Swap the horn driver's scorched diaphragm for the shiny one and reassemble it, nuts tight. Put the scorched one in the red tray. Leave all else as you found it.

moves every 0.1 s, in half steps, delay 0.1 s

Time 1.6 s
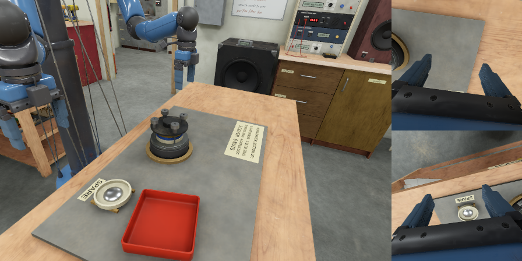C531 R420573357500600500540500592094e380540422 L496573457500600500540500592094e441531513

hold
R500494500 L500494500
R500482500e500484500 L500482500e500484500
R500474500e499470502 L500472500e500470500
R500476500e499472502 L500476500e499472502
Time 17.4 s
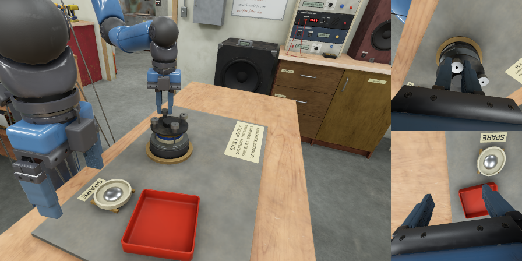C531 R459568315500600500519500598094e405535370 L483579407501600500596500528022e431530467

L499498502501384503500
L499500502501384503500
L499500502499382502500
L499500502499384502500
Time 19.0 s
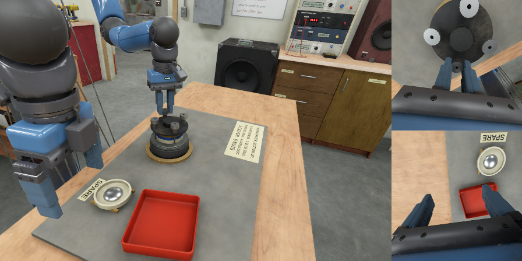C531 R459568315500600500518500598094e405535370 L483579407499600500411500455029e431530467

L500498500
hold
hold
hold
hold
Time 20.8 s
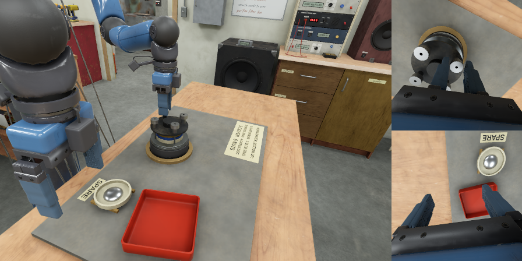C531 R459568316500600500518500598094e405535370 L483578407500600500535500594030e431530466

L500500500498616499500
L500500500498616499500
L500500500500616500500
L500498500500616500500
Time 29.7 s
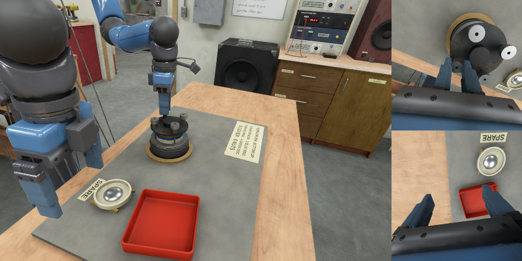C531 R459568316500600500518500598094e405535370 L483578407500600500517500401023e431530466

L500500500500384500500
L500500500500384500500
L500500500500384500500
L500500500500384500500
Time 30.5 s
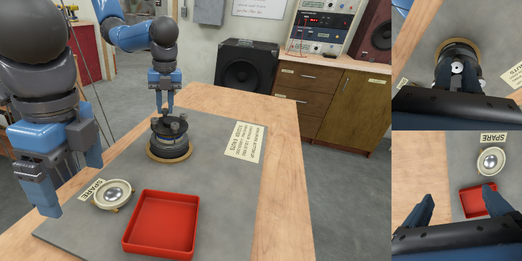C531 R459568316500600500519500598094e405535370 L483578407500600500592500539023e431530466

L500500500500384500500
L500500500499384502500
L500500500500384500500
L500500500500384500500
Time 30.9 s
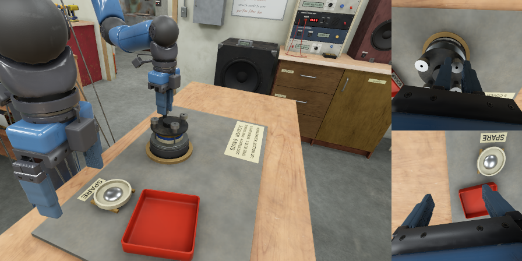C531 R459568316500600500519500598094e405535370 L483578407500600500528500596023e431530466

L500500500500384500500
L500500500500382500500
L500500500500382500500
L500500500500384500500
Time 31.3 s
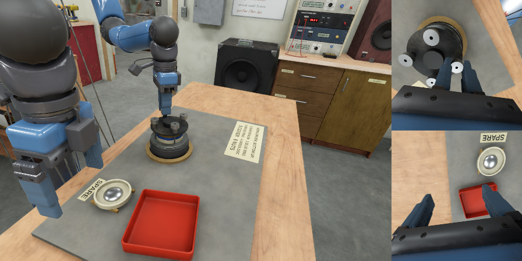C531 R459568316500600500518500598094e405535370 L483578407500600500442500581023e431530466

L500500500500384500500
L500500500500384500500
L500500500500384500500
L500500500500384500500
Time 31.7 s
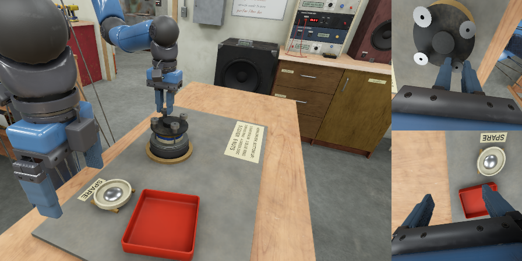C531 R459568316500600500518500598094e405535370 L483578407500600500400500506023e431530466

L499500502500392500510
L499500502500432500507
hold
hold
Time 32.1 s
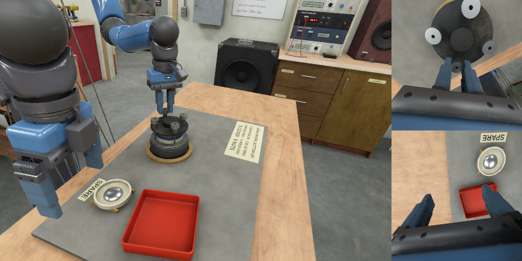C531 R459568315500600500519500598094e405535370 L483578407500600500411500455023e431530466

L500500500500500500500
hold
hold
hold
hold
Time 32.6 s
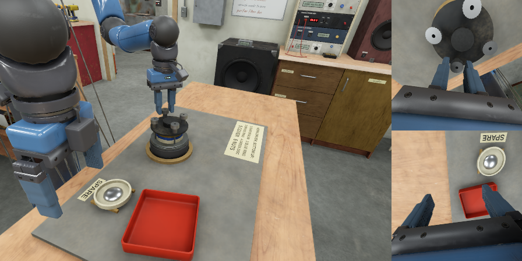C531 R459568316500600500518500598094e405535370 L483578407500600500411500455030e431530466

hold
L499498502500550500500
L499498502500600500500
L500500500500614500500
L500500500500616500500
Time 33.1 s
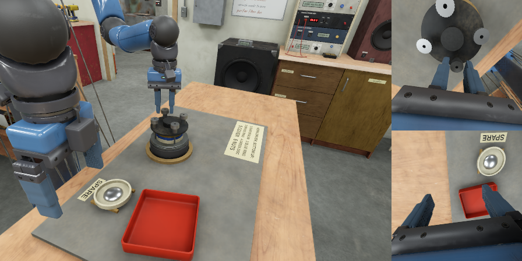C531 R459568316500600500519500598094e405535370 L483578407500600500401500513030e431530466

L500500500500616500500
L500500500500616500500
L500498500500616500500
L500498500500616500500
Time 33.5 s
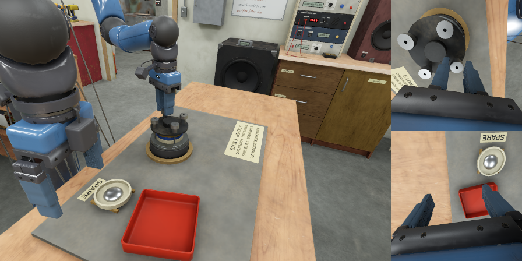C531 R459568315500600500518500598094e405535370 L483578407500600500448500586030e431530466

L500500500500618500500
L500500500500618500500
L499500502500616500500
L499500502500616500500
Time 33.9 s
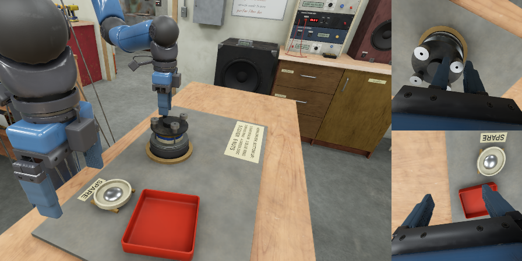C531 R459568316500600500518500598094e405535370 L483578407500600500535500594030e431530466

L500500500500616500500
L500498500500616500500
L500498500500616500500
L500500500500616500500
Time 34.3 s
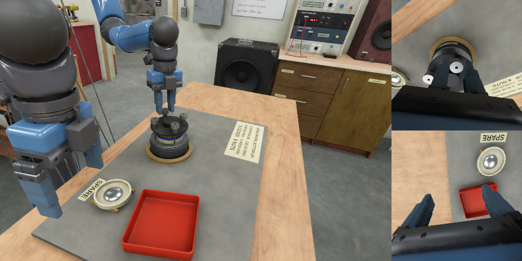C531 R459568316500600500518500598094e405535370 L483578407500600500595500531030e431530466

L500500500500616500500
L500498500500616500500
L498498499500616500500
L498500499500616500500
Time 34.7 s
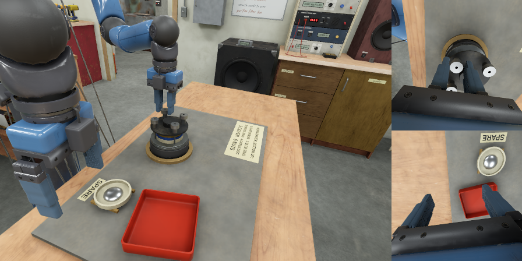C531 R459568316500600500518500598094e405535370 L483578407500600500584500446030e431530466

L500500500500616500500
L499500502500616500500
L499500502500616500500
L500500500498618499500
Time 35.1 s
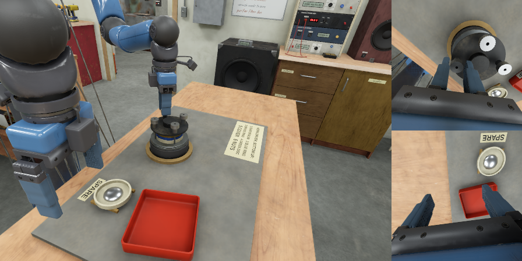C531 R459568316500600500518500598094e405535370 L483578407500600500510500400030e431530466

L500498500498618499500
L500498500500608500470
L500500500500566500500
L500500500500522500500
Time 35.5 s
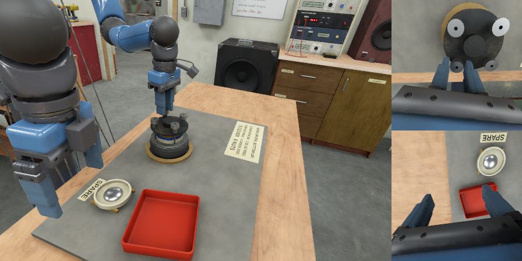C531 R459568316500600500519500598094e405535370 L483578407500600500440500420024e431530466

hold
L499500502500492500500
L499500502500456500500
L499500502500416500500
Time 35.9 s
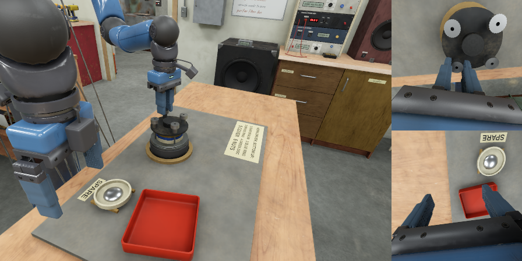C531 R459568315500600500519500598094e405535370 L483578407500600500460500409023e431530466

L500500500500398500500
L500500500500396500500
L500500500500396500500
L500500500500396500500
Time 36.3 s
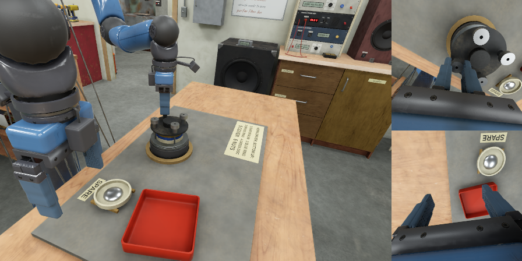C531 R459568316500600500518500598094e405535370 L483578407500600500528500404023e431530466

L500500500500396500500
L500500500500396500500
L500500500500396500500
L500500500500396500500
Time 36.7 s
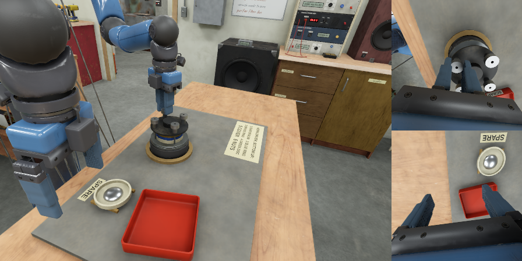C531 R459568316500600500518500598094e405535370 L483578407500600500589500454023e431530466

L500500500499396502500
L500500500499396502500
L500498500500396500500
L500496500500396500500
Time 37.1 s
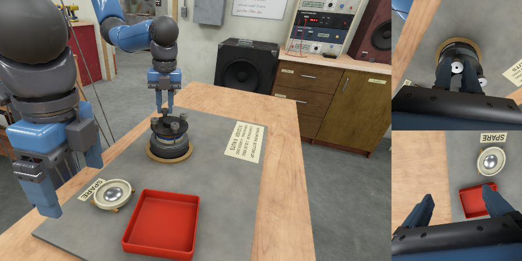C531 R459568316500600500519500598094e405535370 L483578407500600500595500531023e431530466

L500494500499396502500
L500494500499402502500
L500494500499440502500
L500494500500480500500
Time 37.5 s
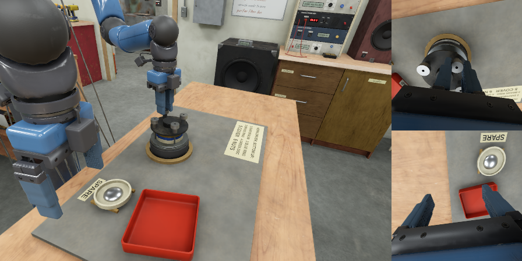C531 R459568315500600500519500598094e405535370 L483578407500600500556500583023e431530466

hold
hold
L500494500500452500500
L500494500499404502500
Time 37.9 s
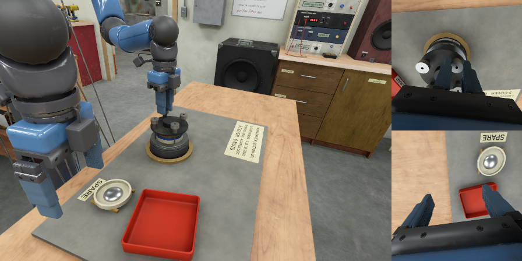C531 R459568315500600500519500598094e405535370 L483578407500600500532500595023e431530466

L500494500500388500500
L500494500500386500500
L500494500498386499500
L500494500500396500500
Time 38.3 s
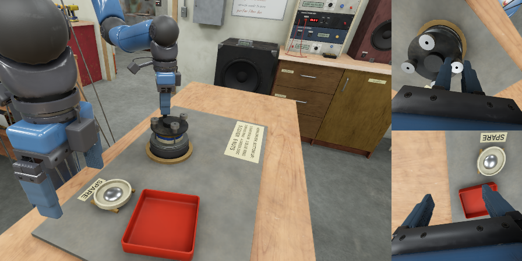C531 R459568315500600500518500598094e405535370 L483578407500600500458500591023e431530466

L500494500500436500500
L500494500498478499500
hold
hold
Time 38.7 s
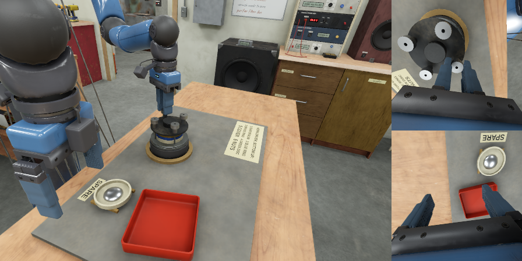C531 R459568315500600500518500598094e405535370 L483578407500600500434500575023e431530466

L500494500500452500500
L500494500500402500500
L500494500498388499500
L500494500500388500500
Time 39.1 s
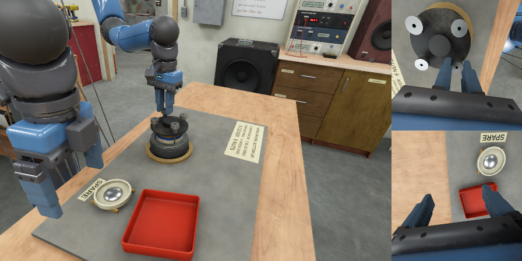C531 R459568315500600500518500598094e405535370 L483578407500600500401500515023e431530466

L500494500500388500500
L499494502500394500500
L499494502500434500500
hold
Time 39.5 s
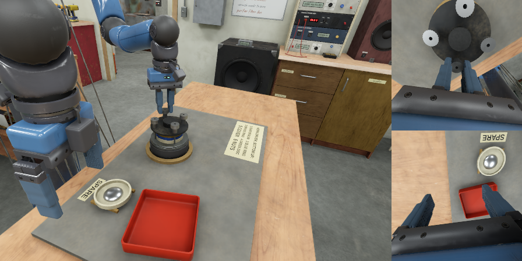C531 R459568315500600500519500598094e405535370 L483578407500600500410500456023e431530466

hold
hold
L500496500
L500500500500500500510
L499500502500500500507
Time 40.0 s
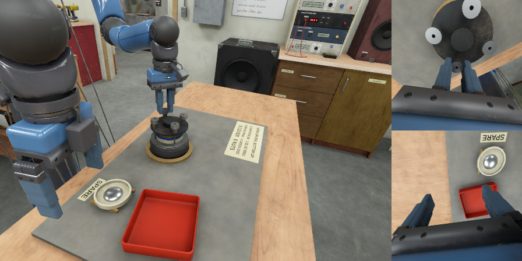C531 R459568316500600500518500598094e405535370 L483578407500600500411500455023e431530466

hold
hold
L500500500500508500500
L498500499500548500500
